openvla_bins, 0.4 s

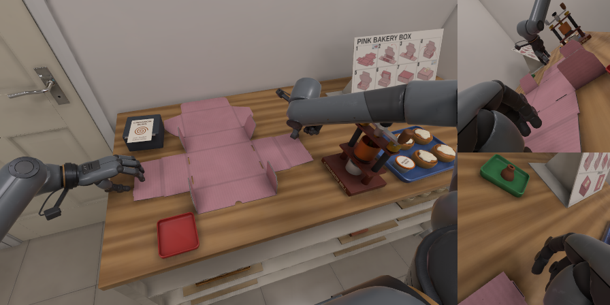R 265 -62 775, -12 72 68, 83 -31 47, 27, tips 17 16 107, 27 76 109, 6 43 75, -13 40 67. L -280 86 620, 39 42 82, -76 64 3, 36, tips 17 -20 124, 26 -73 125, 6 -73 124, -15 -74 121. Base. Head -17 47. Camera 1419, 0 -68 -73

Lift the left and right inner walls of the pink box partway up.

125 139 138 129 129 126 71 128 128 128 128 128 128 128 128 128 128 128 128 133 136 137 128 129 127 97 128 128 128 128 128 128 128 128 128 128 128 128 128 128 128 128 128
